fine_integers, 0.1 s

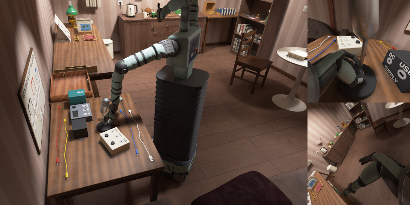R 397 -359 525, 90 -32 -28, -42 -80 -43, 81, tips 13 -10 103, 18 89 104, 3 90 105. L 308 600 34, 40 68 -62, 86 -51 1, 0, tips 16 -29 90, 18 -46 92, 5 -36 59. Base. Camera -474 1535 998, 34 -76 -55, -90 -43 4
39673,-35919,52530,-22609,9680,-18324,8060,1262,-1034,10330,1783,8898,10428,340,8963,10528,30810,59992,3357,-21605,-12413,-10596,0,1568,-2873,9003,1842,-4581,9185,525,-3647,5939,0,0,0

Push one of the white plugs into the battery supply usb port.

39634,-35991,52518,-22602,9684,-18320,8060,1258,-1031,10331,1784,8896,10429,337,8960,10529,29905,58956,3460,-21597,-12407,-10579,57,1522,-3886,8576,1756,-3543,8572,526,-3648,5692,0,-9,-2
